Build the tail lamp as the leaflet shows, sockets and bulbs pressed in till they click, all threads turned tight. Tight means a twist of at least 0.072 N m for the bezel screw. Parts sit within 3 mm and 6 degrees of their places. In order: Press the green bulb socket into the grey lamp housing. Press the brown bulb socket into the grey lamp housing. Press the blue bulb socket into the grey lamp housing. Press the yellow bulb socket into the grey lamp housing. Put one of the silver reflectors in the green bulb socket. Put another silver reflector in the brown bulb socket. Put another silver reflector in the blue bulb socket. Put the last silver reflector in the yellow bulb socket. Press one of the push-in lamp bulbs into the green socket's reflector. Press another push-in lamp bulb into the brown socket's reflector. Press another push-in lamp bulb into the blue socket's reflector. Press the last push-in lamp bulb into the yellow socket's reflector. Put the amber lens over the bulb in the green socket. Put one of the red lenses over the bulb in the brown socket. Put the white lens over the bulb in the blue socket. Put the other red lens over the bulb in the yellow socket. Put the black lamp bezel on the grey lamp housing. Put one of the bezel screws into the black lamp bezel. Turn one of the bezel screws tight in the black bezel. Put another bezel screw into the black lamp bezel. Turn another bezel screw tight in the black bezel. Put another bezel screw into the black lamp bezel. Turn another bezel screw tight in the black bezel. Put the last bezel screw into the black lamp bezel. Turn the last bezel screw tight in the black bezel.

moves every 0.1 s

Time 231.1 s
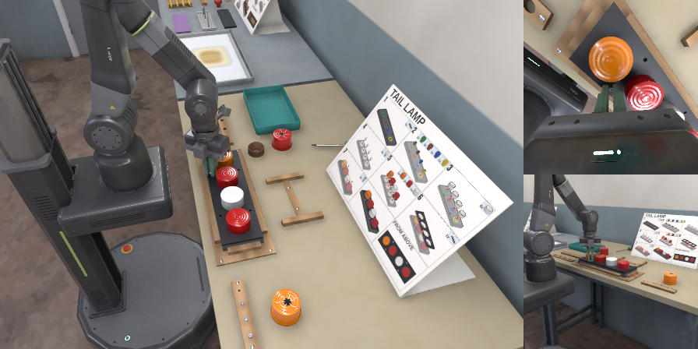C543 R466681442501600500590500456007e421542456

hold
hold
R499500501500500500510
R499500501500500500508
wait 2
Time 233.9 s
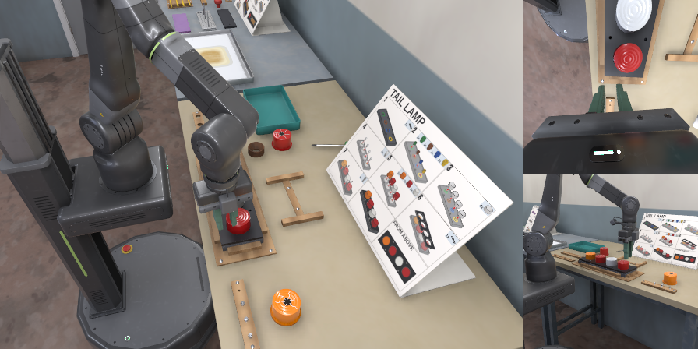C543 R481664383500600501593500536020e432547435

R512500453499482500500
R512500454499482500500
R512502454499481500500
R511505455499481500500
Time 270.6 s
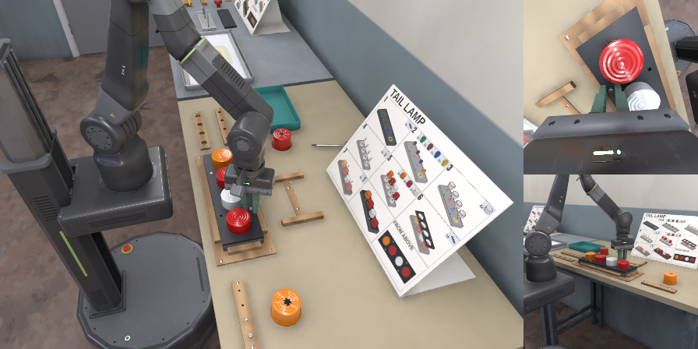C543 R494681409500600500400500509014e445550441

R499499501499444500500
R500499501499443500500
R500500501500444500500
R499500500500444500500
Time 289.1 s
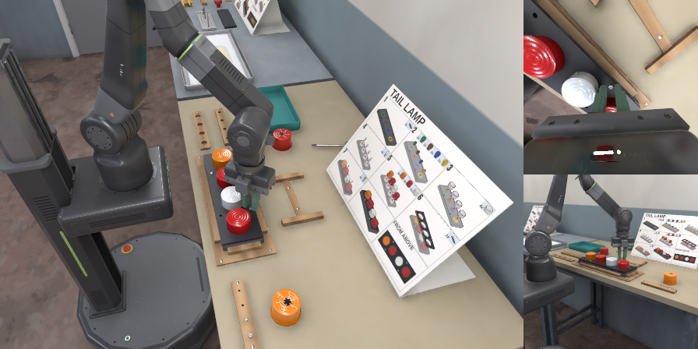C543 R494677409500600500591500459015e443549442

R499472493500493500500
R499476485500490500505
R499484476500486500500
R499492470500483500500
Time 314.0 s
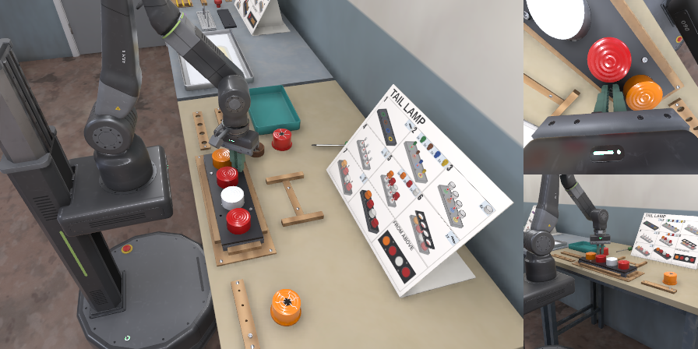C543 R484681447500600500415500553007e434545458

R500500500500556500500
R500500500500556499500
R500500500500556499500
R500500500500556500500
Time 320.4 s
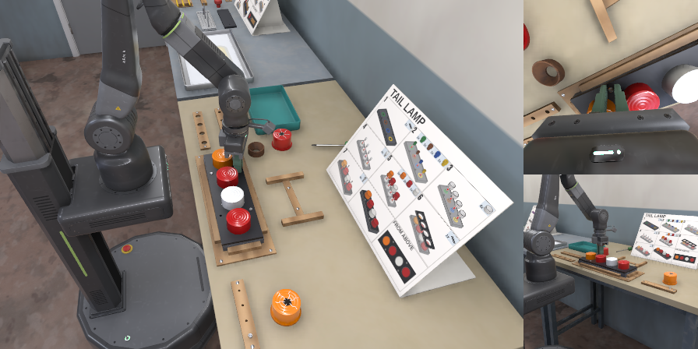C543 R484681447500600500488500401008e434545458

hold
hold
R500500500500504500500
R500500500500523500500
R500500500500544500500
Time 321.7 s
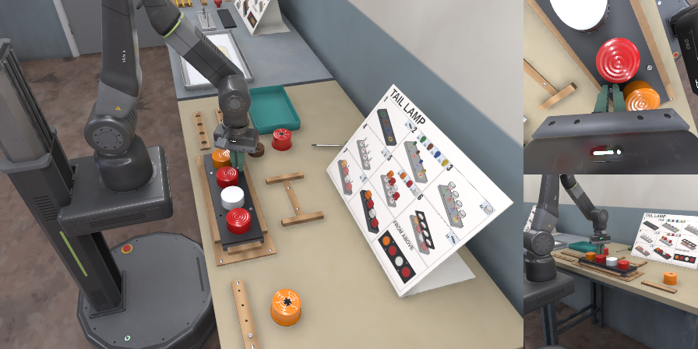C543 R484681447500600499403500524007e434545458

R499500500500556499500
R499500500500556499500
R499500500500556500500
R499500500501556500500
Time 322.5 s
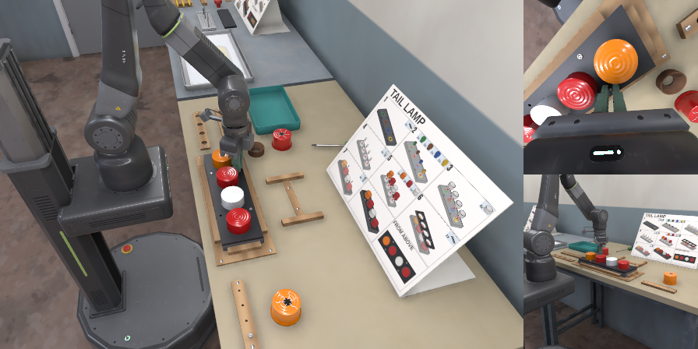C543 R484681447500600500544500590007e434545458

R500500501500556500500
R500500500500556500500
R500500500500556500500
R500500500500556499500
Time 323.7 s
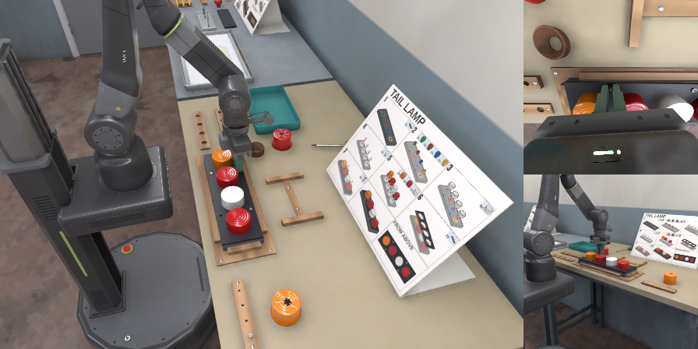C543 R484681447500600500531500405007e435545458

hold
hold
R500500501500500500510
R500500501500500500507
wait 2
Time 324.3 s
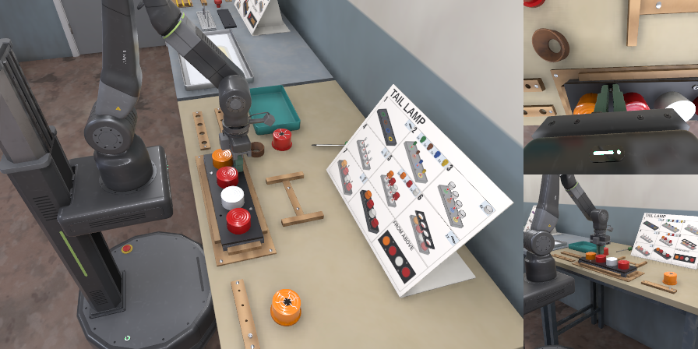C543 R484681447500600500530500405013e435546458

hold
R499500500
R499500500500488499500
R499499500500465500500
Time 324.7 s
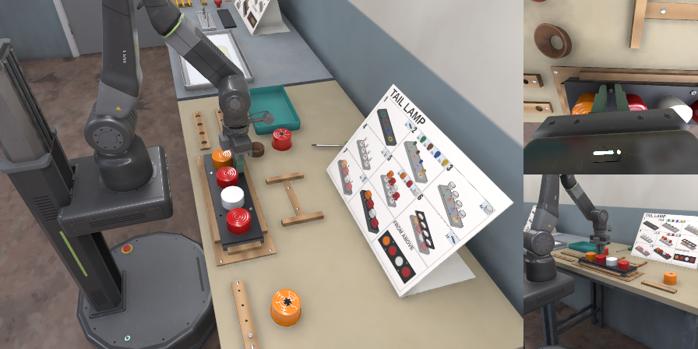C543 R484681447500600500543500410014e434545458

R499499500500449500500
R500500500500445500500
R499500500500444500500
R499499500500444500500
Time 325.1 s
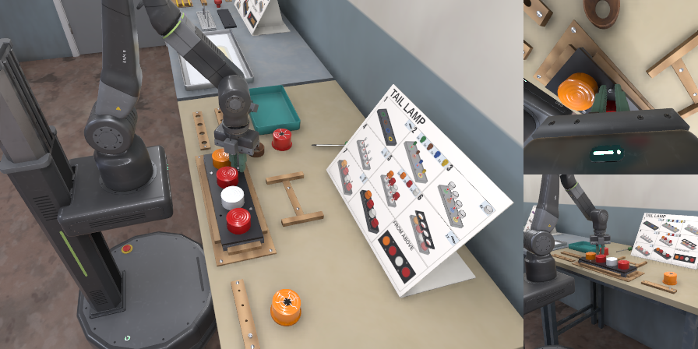C543 R484681447500600500595500470014e434545458

R499499500500444500500
R500500500500444500500
R500500500500444500500
R500500500500444500500
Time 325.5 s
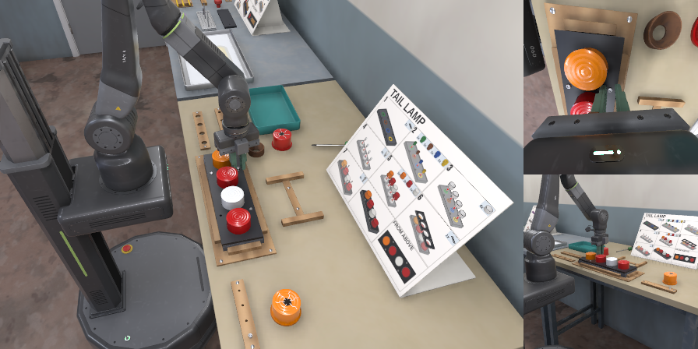C543 R484681447500600500586500551014e434545458

R499499500499444500500
R499500500499444500500
R499500500500444500500
R500500500500444501500
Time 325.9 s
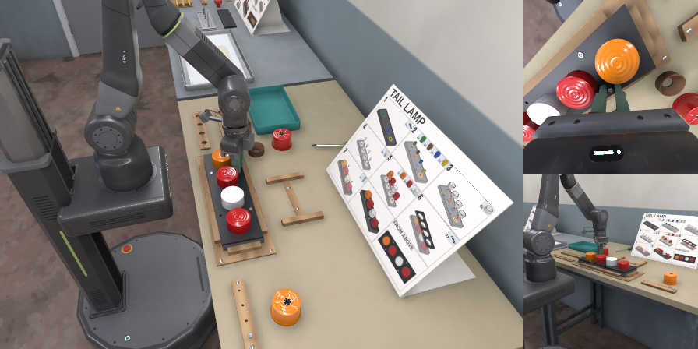C543 R484681447500600500520500598014e434545458

R500499500500444500500
R499499500500444500500
R499500500500444500500
R500500500500444500500
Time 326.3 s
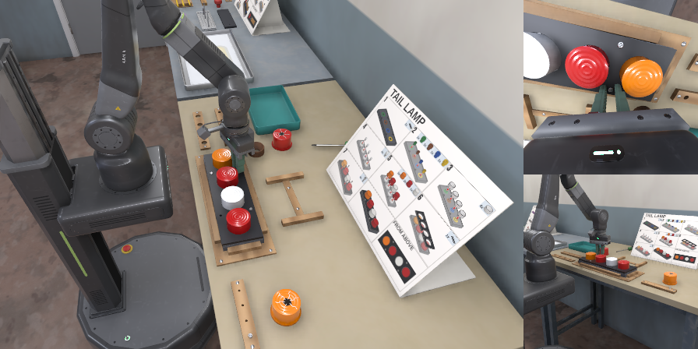C543 R484681447500600500441500581014e434545458

R500500500499444500500
R499499500499444500500
R499499500500444500500
R499500500500444500500
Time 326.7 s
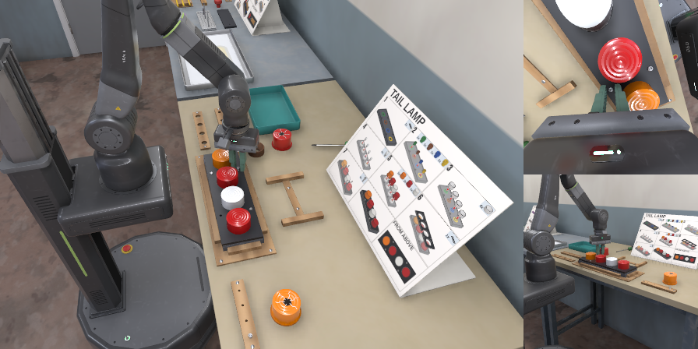C543 R484681447500600500400500510014e434545458

R500500500500444500500
R500500501500444500500
R500500500500444500500
R499500500500444500500
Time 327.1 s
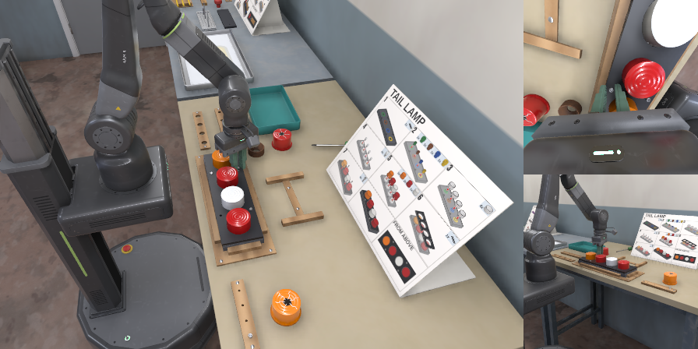C543 R485681447500600500426500433014e435545458

R499500500500444500500
R499500500500444500500
R499500500500456500500
R499500500500479500500
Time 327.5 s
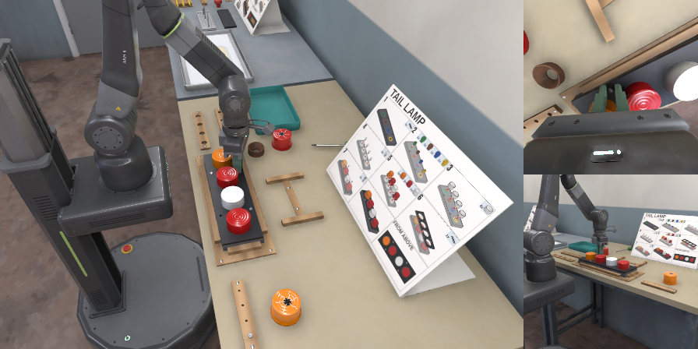C543 R484681447500600500487500401014e435545458

R499500500500495500500
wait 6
R499500500500500500485
hold
hold
hold
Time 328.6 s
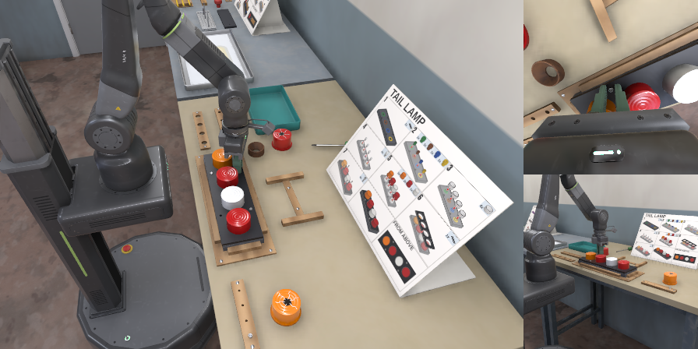C543 R484681447500600500488500401011e434545458

hold
hold
R499500500500512500500
R499500500500534500500
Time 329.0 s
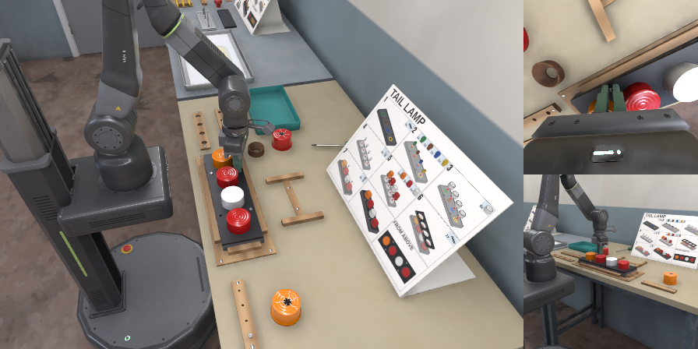C543 R484681447500600500481500402007e434545458

R499500500500550500500
R499500500500556500500
R499500500500556500500
R499500500500556500500
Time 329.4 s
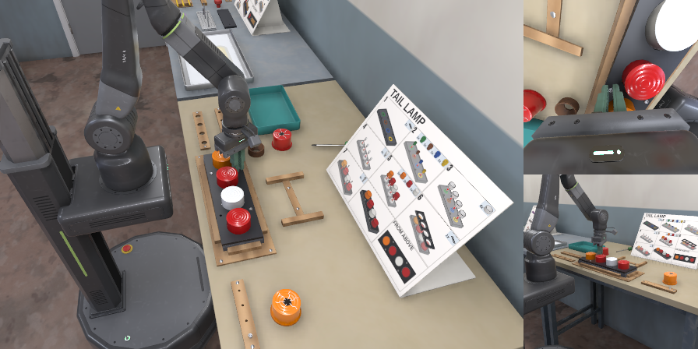C543 R484681447500600500417500444007e434545458

R500500500500556500500
R500500500500556500500
R500500500500557500500
R499500500500557500500
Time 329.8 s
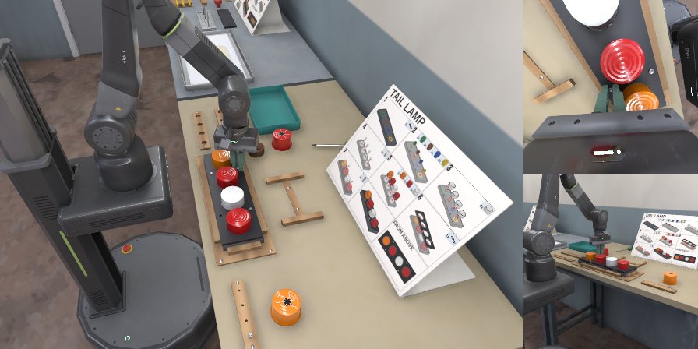C543 R484681447500600500403500524007e435545458

R499500500500556500500
R499500500500556500500
R500500500500556500500
R500500500500556500500
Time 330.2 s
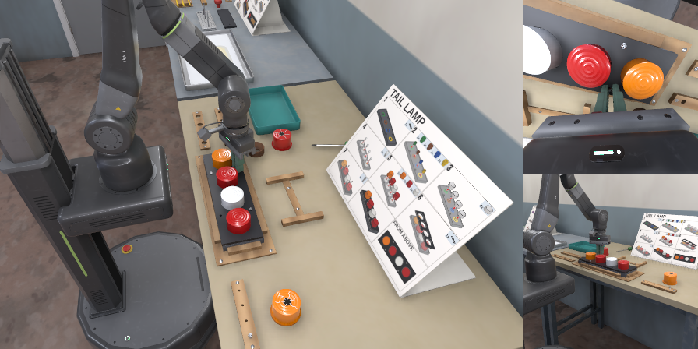C543 R484681447500600500444500583007e434545458

R500500500500556500500
R500500500500556500500
R500500500500556500500
R499500500500556500500
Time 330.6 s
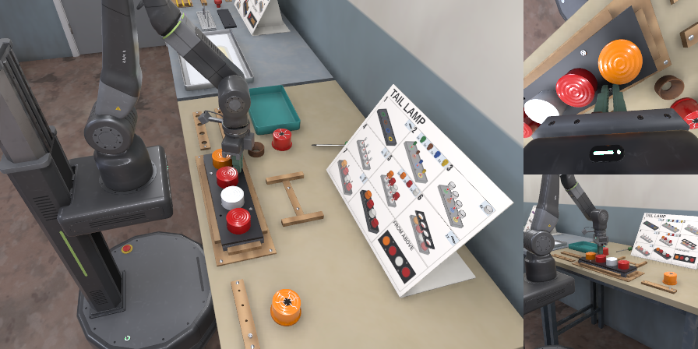C543 R484681447500600500534500594007e435545458

R499500500500557500500
R499500500500557500500
R499500500500556500500
R499500500500556500500
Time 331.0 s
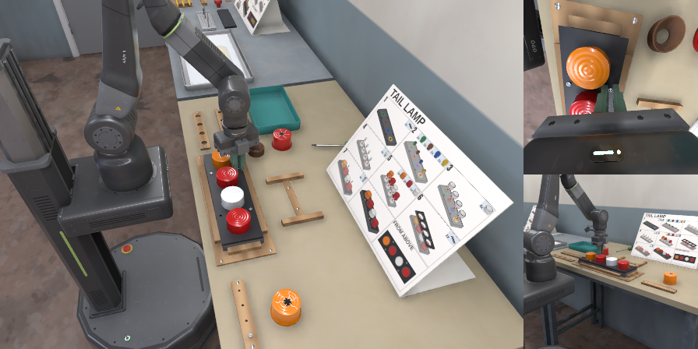C543 R484681447500600500593500538007e434545458

R499500500500556500500
R499500500500556500500
R500500500500556500500
R500500500500556500500
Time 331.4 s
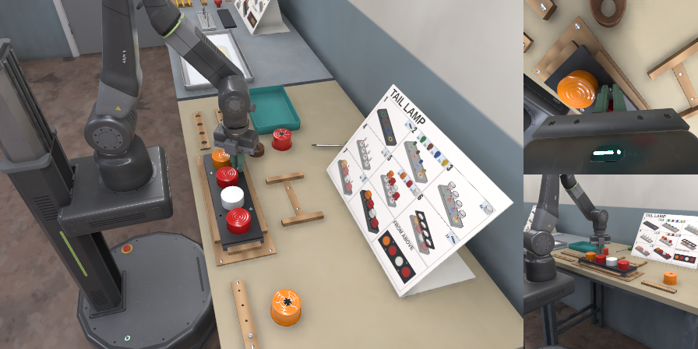C543 R484681447500600500590500457007e434545458

R500500500500556500500
R500500500500556500500
R499500500500544500500
R499500500500522500500
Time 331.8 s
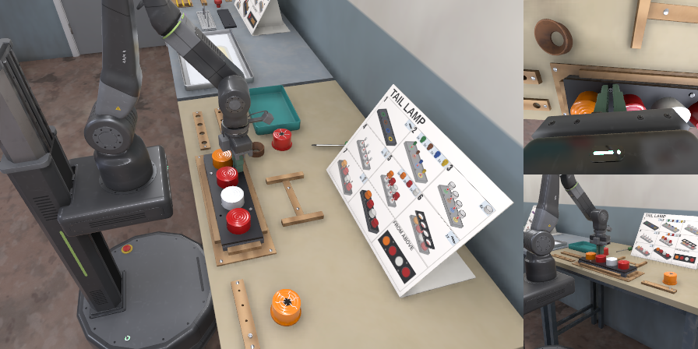C543 R484681447500600500535500406007e435545458

hold
hold
R499500500500500500510
R499500500500500500507
hold
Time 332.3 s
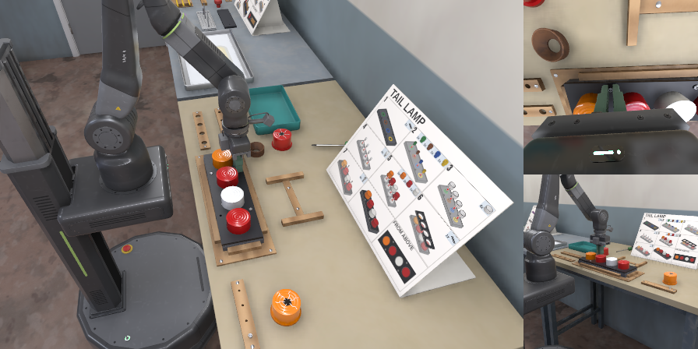C543 R484681447500600500530500404007e434545458

hold
hold
hold
R500500501500496500500
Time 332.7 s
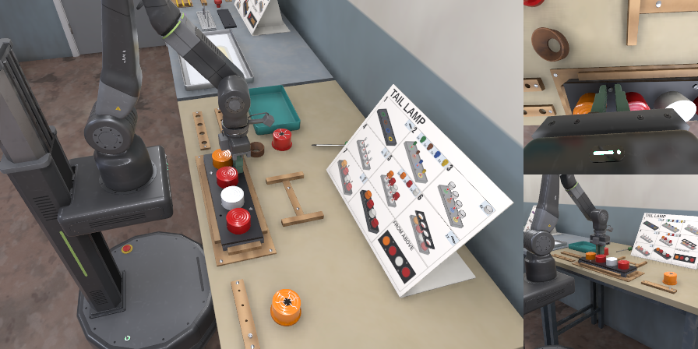C543 R484681447500600500530500404014e434545458

R500500501500477500500
R500500500500456500500
R499500500500446500500
R499499500500444500500
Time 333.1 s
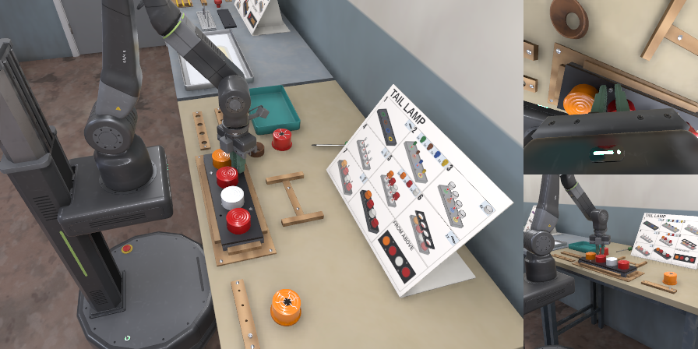C543 R484681447500600500575500433014e434545458

R500499500500444500500
R500499500500444500500
R499500500500444500500
R499500500500444500500
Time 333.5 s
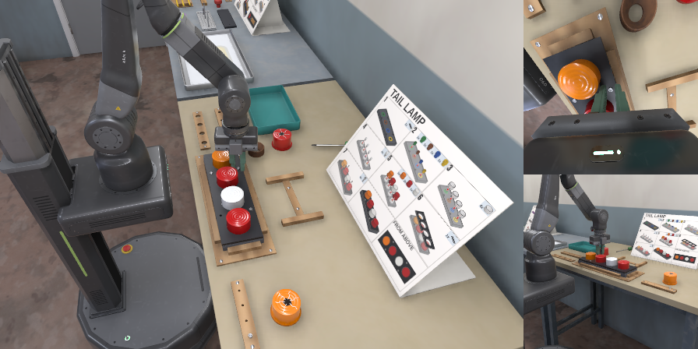C543 R484681447500600500599500511014e434545458

R500499500500444500500
R500499500500444500500
R499500500500444500500
R499500500500444500500
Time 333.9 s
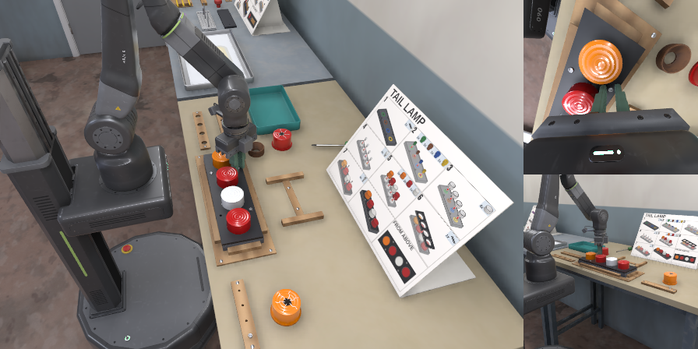C543 R484681447500600500558500581014e434545458

R500500500500444500500
R500500500500444500500
R499500500500444500500
R499499500500444500500
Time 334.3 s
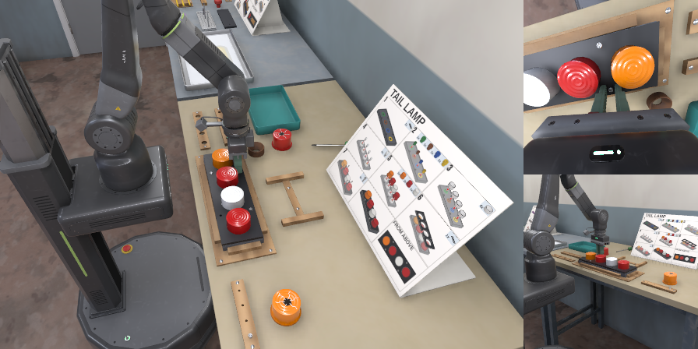C543 R484681447500600500479500598014e434545458

R500499500499444500500
R500500500499444500500
R499500501500444500500
R499500500500444500500
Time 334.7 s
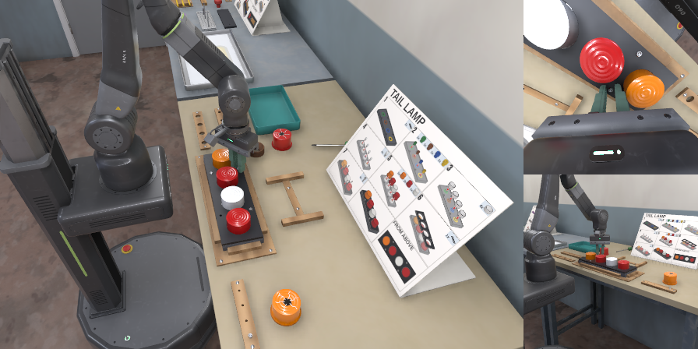C543 R484681447500600500413500550014e434545458

R499499500500444500500
R500499500500444500500
R500500500500444500500
R499501500500444500500
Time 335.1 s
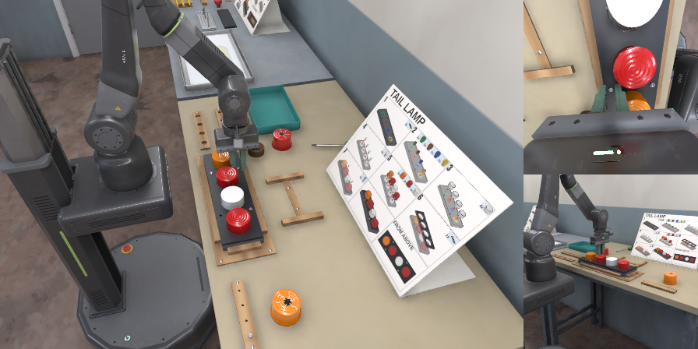C543 R484681447500600500405500469014e434545458

R499500500500444500500
R500500500500444500500
R500500500500444500500
R499500500500447500500
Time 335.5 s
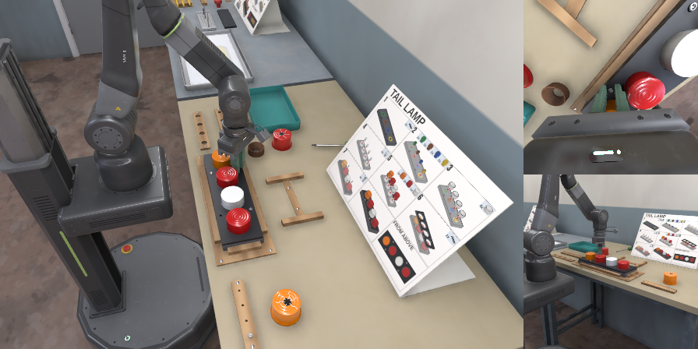C543 R484681447500600500459500409014e435545458

R499500500500467500500
R499500501500488500500
hold
hold
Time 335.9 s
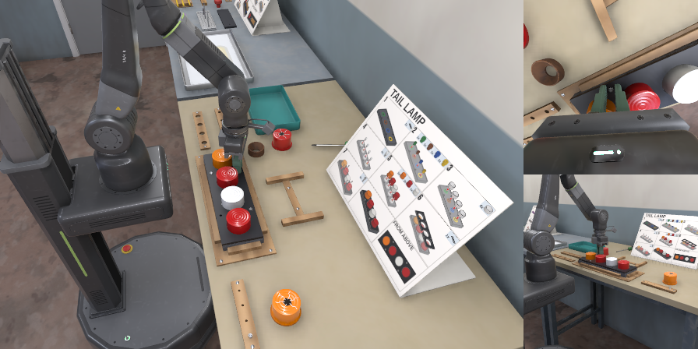C543 R484681447500600500488500401014e434545458

R500500500500500500485
hold
hold
hold
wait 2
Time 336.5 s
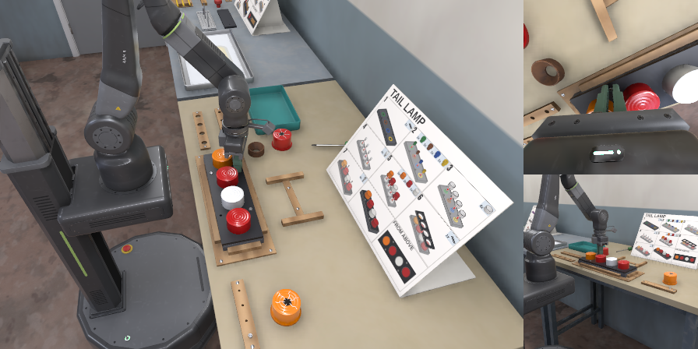C543 R484681447500600500488500401007e435545458

R499500500500504499500
R499500500500523499500
R500500500500543500500
R500500500500552500500
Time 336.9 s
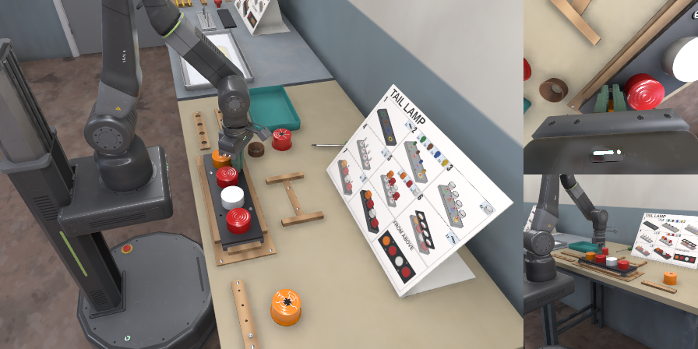C543 R484681447500600500448500415007e434545458

R500500500500554500500
R500500501500555500500
R500500501500555500500
R500500500500554500500
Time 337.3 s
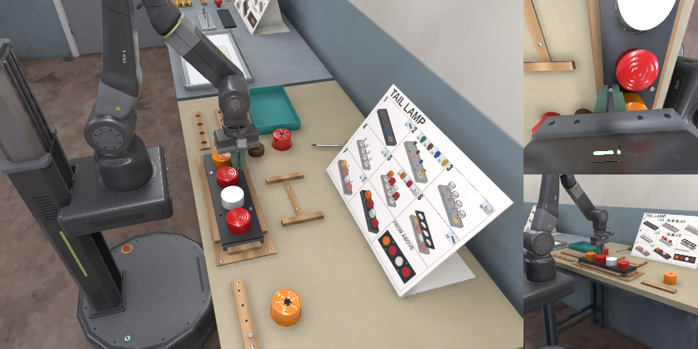C543 R484681447500600500402500479007e434545458

R501500500500554500500
R501500500500555500500
R501500500500555500500
R501500500500554500500
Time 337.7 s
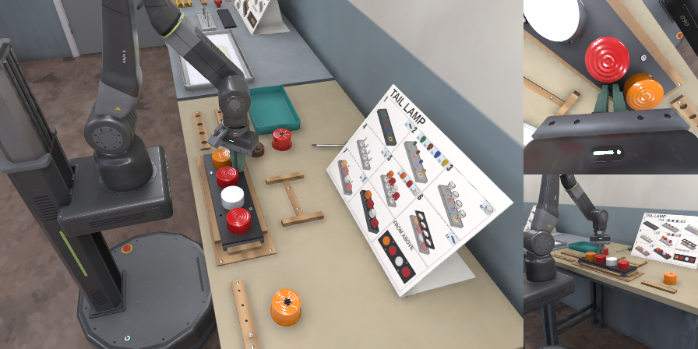C543 R484681447500600500417500556007e435546458

R501500500500554500500
R501500500500555500500
R501500500500555500500
R501500499500554500500
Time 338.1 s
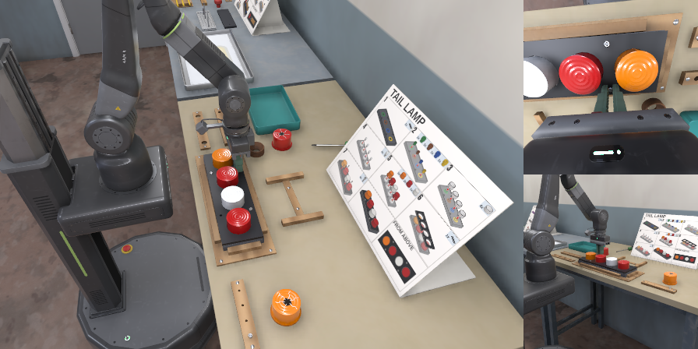C543 R484681447500600500484500599007e435546458

R501500499500554500500
R501500499500555500500
R501500499500555499500
R500500499500555499500
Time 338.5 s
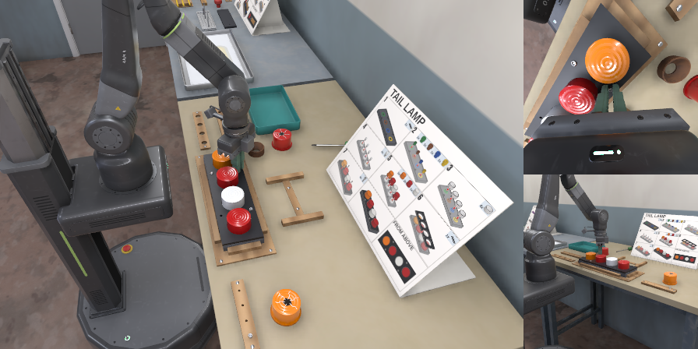C543 R484681447500600500561500579007e435546458

R500500500500554500500
R500500499500554500500
R500500499500554499500
R500500499500555500500
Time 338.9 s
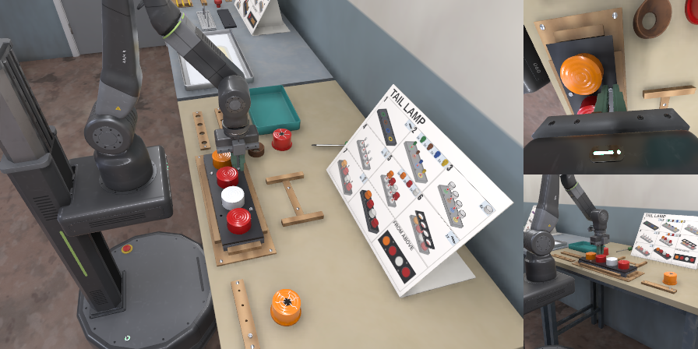C543 R484681447500600500599500511007e435546458

R500500500500555500500
R500500500500554500500
R499500500500551500500
R499500500500533499500
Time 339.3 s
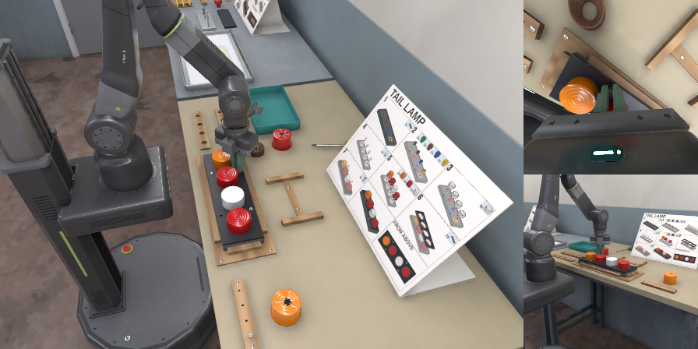C543 R484681447500600500580500440007e435546458

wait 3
R500500500500500500510
R500500500500500500507
hold
hold
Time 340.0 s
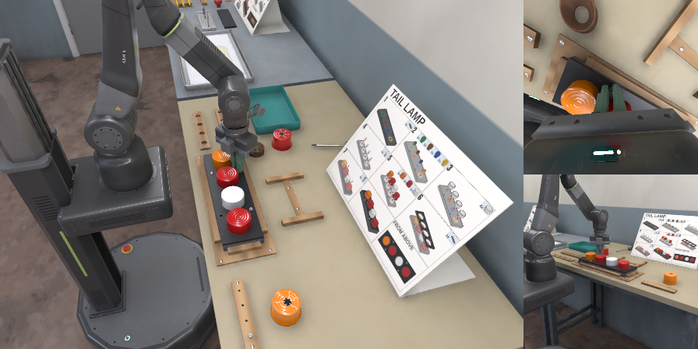C543 R484681447500600500577500437014e434545458

hold
hold
R499500500500488500500
R499500500500465500500
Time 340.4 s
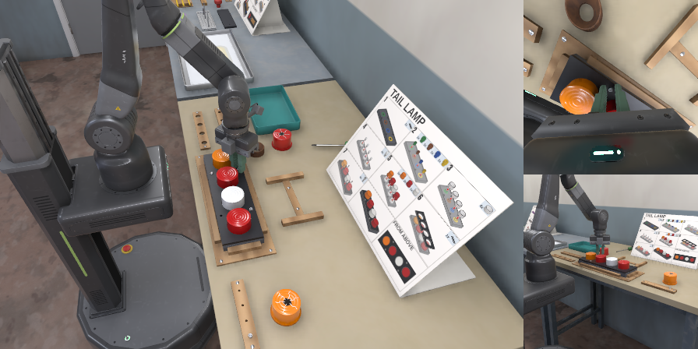C543 R484681447500600500585500448014e434545458

R499500500500450500500
R500499500500445500500
R500500500499444500500
R500500501499444500500
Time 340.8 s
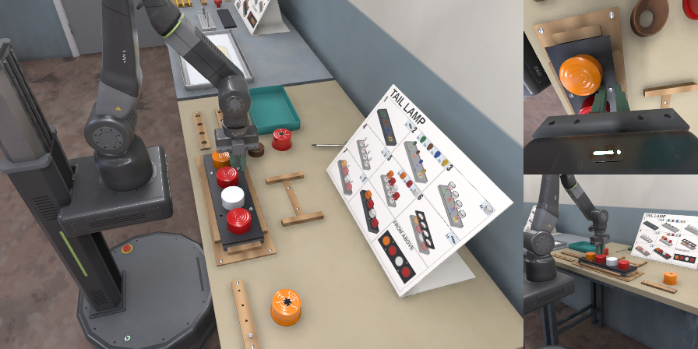C543 R484681447500600499596500527014e434545458

R499499501500456500500
R500499500500478500500
hold
hold
R499500500
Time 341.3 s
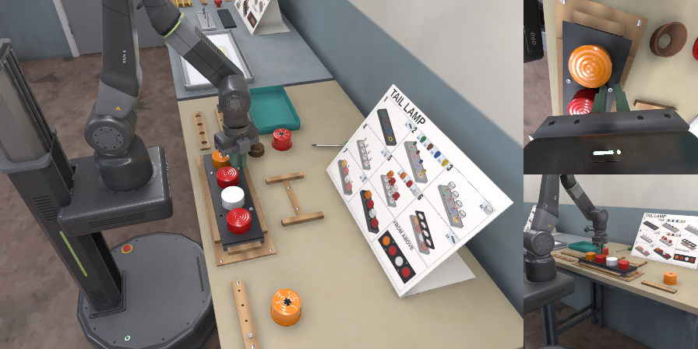C543 R484681447500600499584500554014e434545458

R499500500500500500485
hold
hold
hold
hold
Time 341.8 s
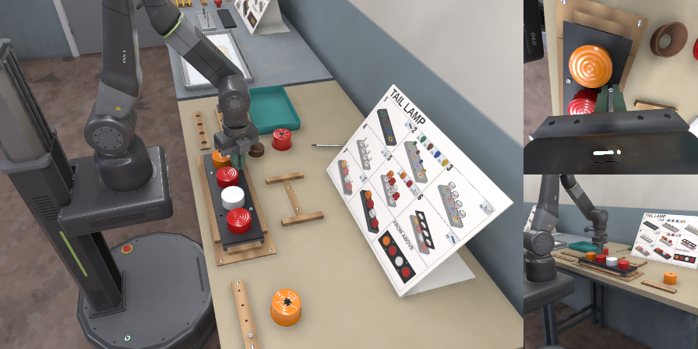C543 R484681447500600499584500554007e434545458

hold
R500500500500512500500
R500500500500533500500
R499500500500548500500
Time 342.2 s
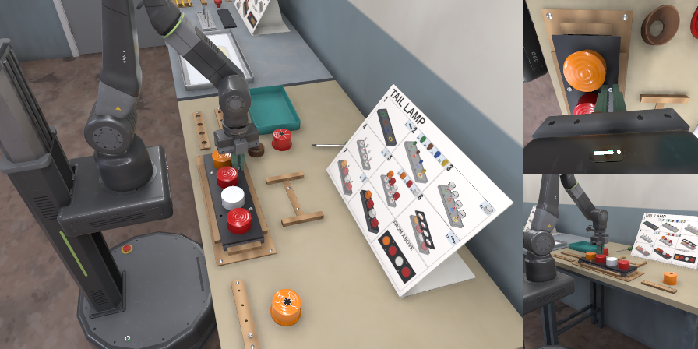C543 R484681447500600499597500525007e434545458

R499500500500553499500
R499500500500554499500
R499500500500553500500
R499500500500543500500
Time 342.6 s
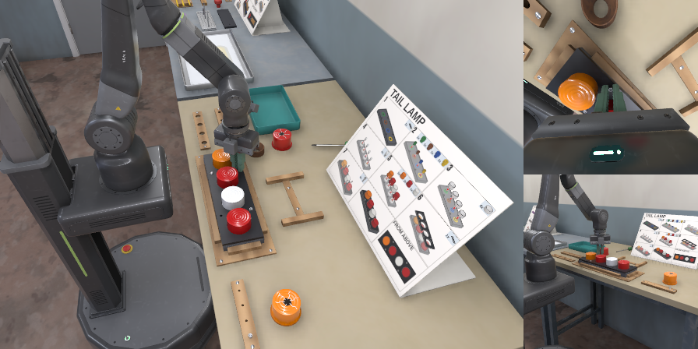C543 R484681447500600499587500451007e434545458

R499500500500527500500
R499500500500512500500
R499500500500504500500
hold
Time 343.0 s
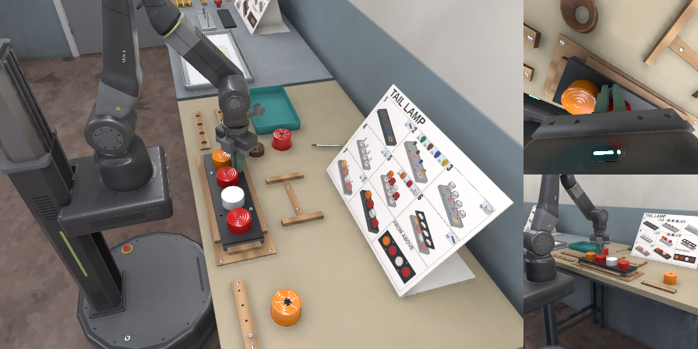C543 R484681447500600499577500437007e434545458

hold
R499500500500500500510
R499500500500500500507
hold
hold
